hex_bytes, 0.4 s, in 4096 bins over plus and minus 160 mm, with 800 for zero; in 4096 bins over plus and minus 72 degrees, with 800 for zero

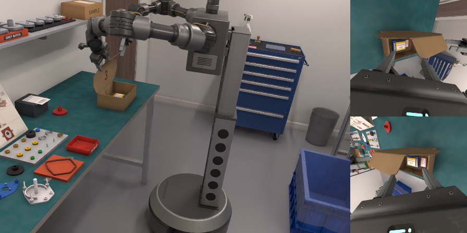R -270 525 1900, -13 77 -62, -3 62 78, 71. L -321 522 1622, 11 77 62, 31 -62 72, 70. Base. Camera 791, 5 44 90, 99 -11 0

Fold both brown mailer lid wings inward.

8FA9EF8407DB82264D5B190160384882D81F9AF5DC800800800
